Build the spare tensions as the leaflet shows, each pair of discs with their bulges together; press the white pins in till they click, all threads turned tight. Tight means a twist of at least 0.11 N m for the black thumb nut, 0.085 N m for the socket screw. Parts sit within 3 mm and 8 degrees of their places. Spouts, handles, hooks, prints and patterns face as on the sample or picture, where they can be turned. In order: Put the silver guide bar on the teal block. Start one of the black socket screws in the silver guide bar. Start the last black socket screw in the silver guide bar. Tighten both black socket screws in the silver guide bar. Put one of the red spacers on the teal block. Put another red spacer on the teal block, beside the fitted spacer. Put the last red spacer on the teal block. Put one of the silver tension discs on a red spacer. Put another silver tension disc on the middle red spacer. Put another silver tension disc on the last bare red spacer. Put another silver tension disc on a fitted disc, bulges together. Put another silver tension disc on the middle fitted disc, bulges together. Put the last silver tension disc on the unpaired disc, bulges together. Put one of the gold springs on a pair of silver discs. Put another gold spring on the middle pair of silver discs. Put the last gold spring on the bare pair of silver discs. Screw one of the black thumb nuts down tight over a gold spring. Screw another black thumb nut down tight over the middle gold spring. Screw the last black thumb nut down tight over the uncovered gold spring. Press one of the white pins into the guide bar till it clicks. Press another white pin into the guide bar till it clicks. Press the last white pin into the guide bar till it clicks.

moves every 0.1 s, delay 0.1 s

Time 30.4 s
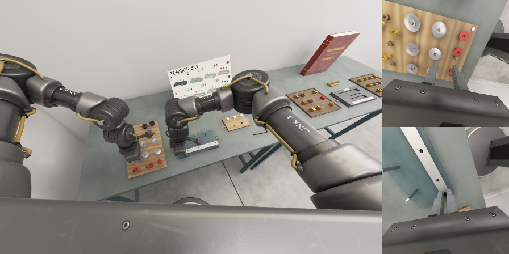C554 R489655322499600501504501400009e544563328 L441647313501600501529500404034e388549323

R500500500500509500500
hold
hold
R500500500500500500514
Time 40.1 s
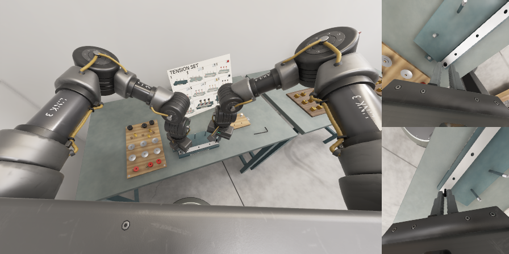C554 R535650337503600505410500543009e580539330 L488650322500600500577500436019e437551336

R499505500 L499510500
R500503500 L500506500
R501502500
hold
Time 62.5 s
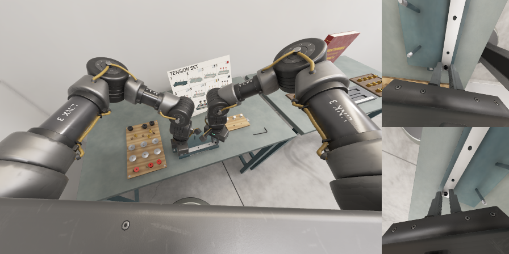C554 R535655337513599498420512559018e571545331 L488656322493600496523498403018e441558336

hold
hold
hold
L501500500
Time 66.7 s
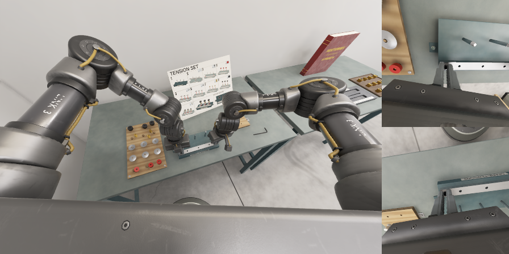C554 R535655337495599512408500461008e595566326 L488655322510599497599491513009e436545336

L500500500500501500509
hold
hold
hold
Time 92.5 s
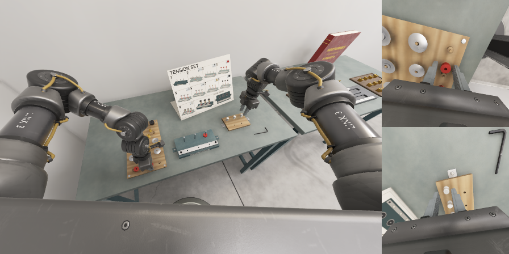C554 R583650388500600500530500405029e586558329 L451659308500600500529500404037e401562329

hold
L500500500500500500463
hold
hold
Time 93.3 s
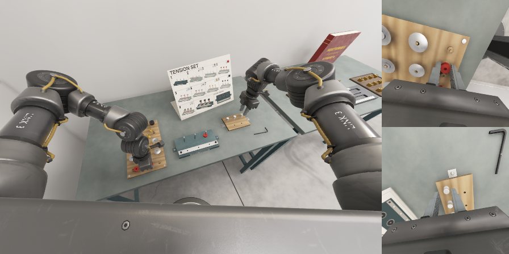C554 R583650388500600500530500405029e586558329 L451660308500600500530500404023e401562329

L501486500e503484503
L504472502
L515464509
L527465516
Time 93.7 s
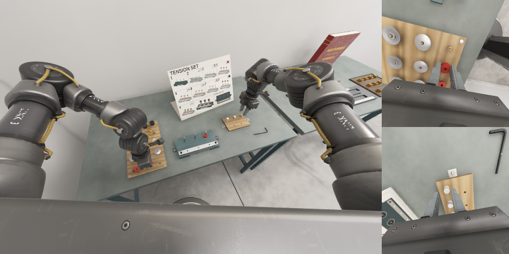C554 R583651388500600500530500405029e586558329 L452653309500600500530500405023e402557330

L537474524
L543486529
L546493531
L547495531e542493507
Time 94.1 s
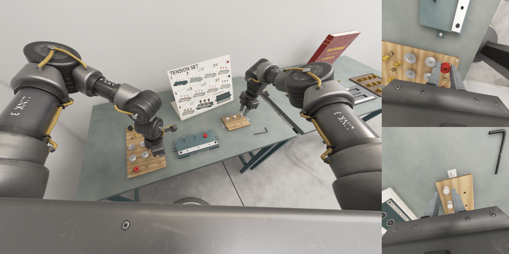C554 R583651388500600500530500405029e586558329 L468643319500600500530500405023e414547334

L547495531
L547495530
L547495530
L546495530
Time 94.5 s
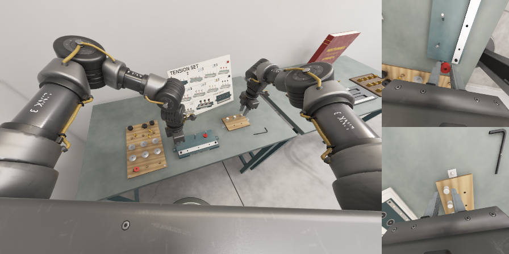C554 R583651388500600500530500405029e586558329 L488641332500600500530500405023e432545336

L544495530
L540496527
L527501517e529499496
L513508508
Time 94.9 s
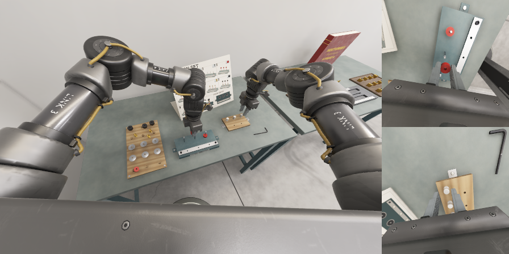C554 R583651388500600500530500405029e586558329 L505639343500600500530500405023e449545335

L503510503
L499509501
hold
L500502500
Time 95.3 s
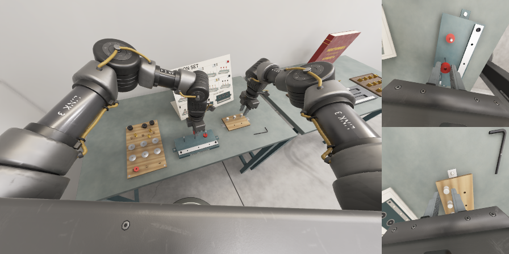C554 R583650388500600500530500405029e586558329 L507643344500600500530500405023e454546334

hold
hold
L499502500
L498504500
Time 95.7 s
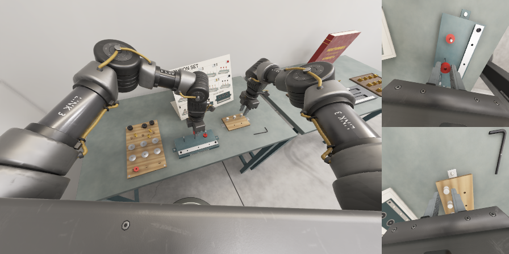C554 R583650388500600500530500405029e586558329 L507643345500600500530500405023e453547335

L499506500
L500507500
L500509499
L500509499
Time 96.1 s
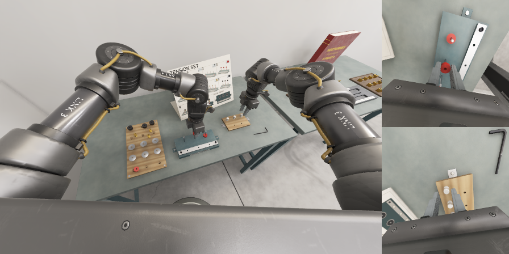C554 R583650388500600500530500405029e586558329 L507646345500600500530500405023e454548335

L500506500
hold
hold
hold
L500510500
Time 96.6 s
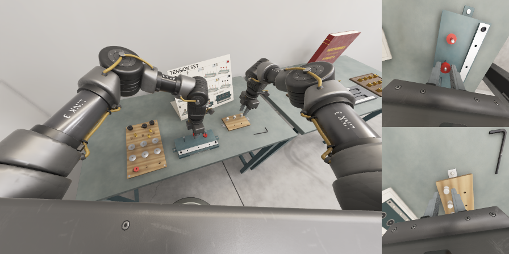C554 R583650388500600500530500405029e586558329 L507648345500600500530500405023e454550334

L499521500
L500524500
L500519500
L500511499
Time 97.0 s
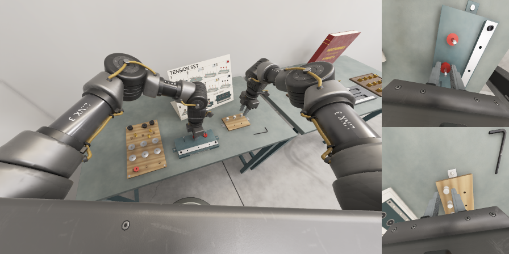C554 R583650388500600500530500405029e586558329 L507655345500600500530500405023e455555334

L500504499500501500500
hold
hold
L500501500500500500514
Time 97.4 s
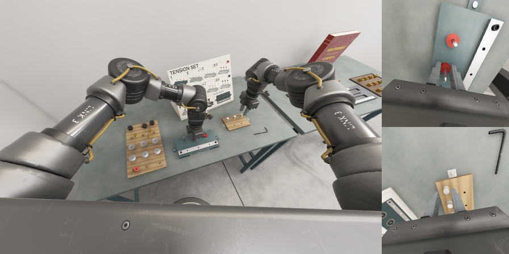C554 R583650388500600500530500405029e586558329 L507657345500600500529500404023e455557334

hold
hold
hold
L500498498
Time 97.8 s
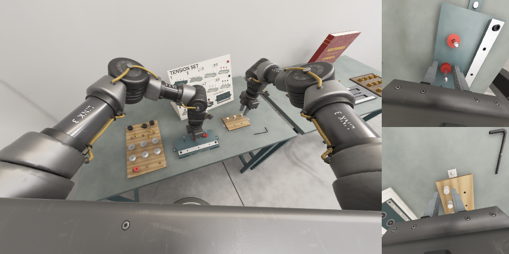C554 R583650388500600500530500405029e586558329 L507657345500600500529500404037e455557334

L499487498
L496474498500500501500
L485467491500502504500e491471503
L472468482500504507500e487469502
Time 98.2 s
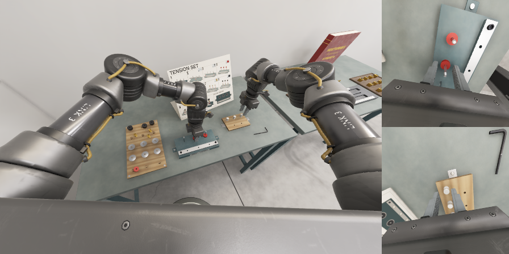C554 R583650388500600500530500405029e586558329 L506652344500600500529500404037e454554334

L462480475499505508500e482480502
L456494472499505509500e485484501
L453501471499505509500e488484500
L452503470499505509500e488488500
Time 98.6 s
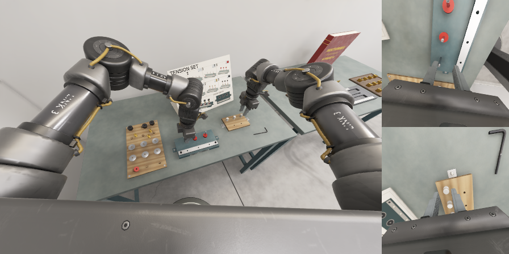C554 R583651388500600500530500405029e586558329 L492644335489599501522503403037e447544335

L452503470499505509500
L452503470498505510500
L452503470498505510500
L452504470498504509500
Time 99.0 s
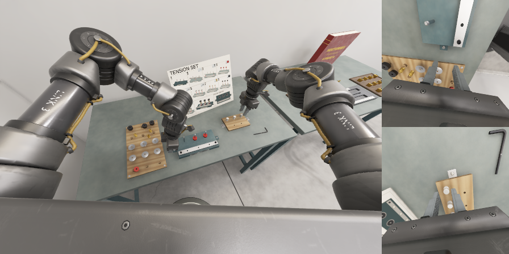C554 R583651388500600500530500405029e586558329 L472645323476597501515504401037e442541336

L453504470499504509500e497498501
L454503471498505509500e506495499
L454504471498505509500e505502500
L456507473498504509500
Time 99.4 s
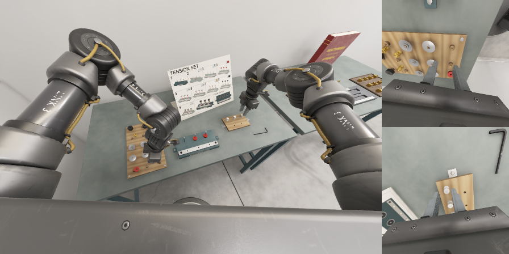C554 R583651388500600500530500405029e586558329 L452647311464593501507504400037e441542336

L466513482498503506500
L478518492499501503500
L489514498
hold
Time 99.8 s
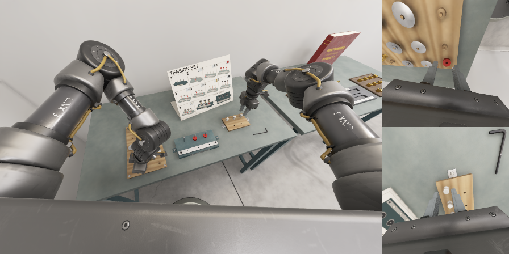C554 R583651388500600500530500405029e586558329 L438652303456590501503502400037e439549336

hold
hold
L497507498
L493513497
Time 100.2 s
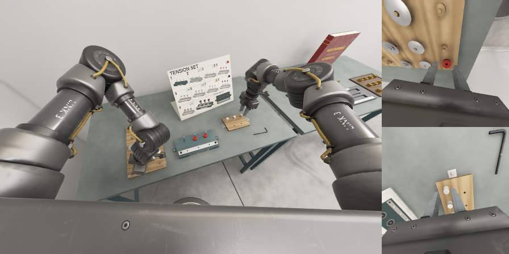C554 R583651388500600500530500405029e586558329 L437653303456590501503503400037e438551336

L492514498
L494511499
L497506499
L499502499
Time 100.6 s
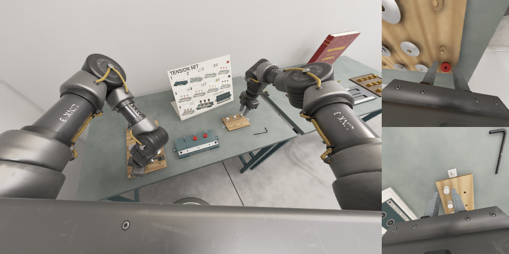C554 R583651388500600500530500405029e586558329 L434658302456590501503502400037e436556336

hold
hold
L500500500500500500463
hold
hold
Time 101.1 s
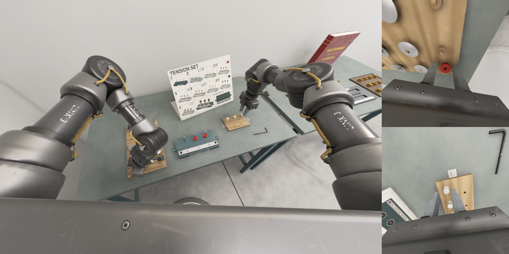C554 R583651388500600500530500405029e586558329 L434659302456590501503502400037e436557336

hold
hold
hold
L504494501
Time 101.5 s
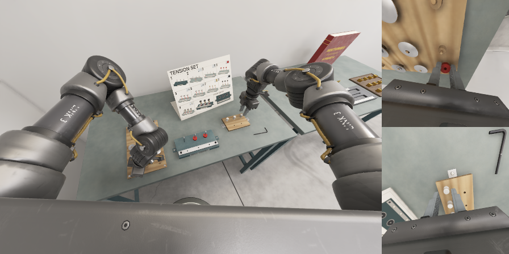C554 R583651388500600500530500405029e586558329 L434659302456590501503502400022e436557336

L511483502500500499500
L522475507501498496500
L533475516502496493500
L540479524502495491500
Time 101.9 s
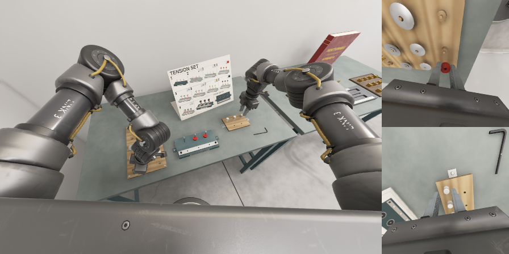C554 R583651388500600500530500405029e586558329 L440652304460591501505503400022e437551336

L543486529501494490500e496473498
L543490531501494489500
L544491532502495489500
L545491532502495489500
